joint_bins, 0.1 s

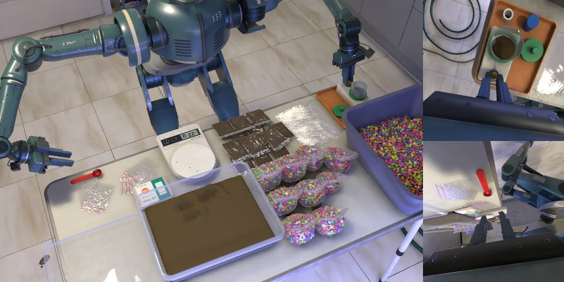R joints 7 100 -38 69 157 -96 54, 298 -521 108, 2 80 -59, -100 3 0, 27. L joints 90 112 -98 119 -97 69 -166, 302 511 63, 25 3 -97, 10 -99 0, 13. Torso joints 209. Base. Camera 1314 -442 1233, -61 24 -76, 39 92 -2

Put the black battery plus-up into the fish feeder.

128 128 128 128 128 128 128 62 128 128 128 128 128 128 128 55 128 128 128 128
